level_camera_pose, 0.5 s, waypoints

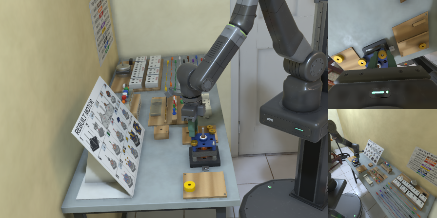R 43 728 1160, 0 100 0, 35 0 94, 25. Base. Camera 826, -4 47 88, 100 9 0
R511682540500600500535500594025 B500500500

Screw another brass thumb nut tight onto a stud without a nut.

R511682540500600500573500568040
